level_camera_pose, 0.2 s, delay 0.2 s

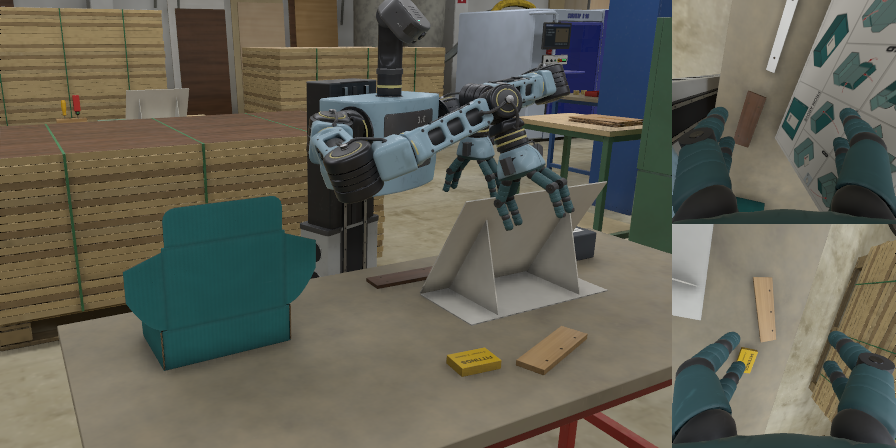R 380 318 1147, 34 91 -23, 66 -41 -63, 92, tips 19 -54 131, 19 54 131, -19 54 131, -19 -54 131. L 337 352 1505, 2 100 4, 74 1 -67, 112, tips 19 66 131, 19 -66 131, -19 -66 131, -19 66 131. Base. Camera 1388, 0 28 96, 100 0 0
R595579537534591477566459437092t500500500i500500500m500500500r500500500 L584588626502600504574501433112t500500500i500500500m500500500r500500500 B500500500

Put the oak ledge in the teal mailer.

R603616532512599492573486433092
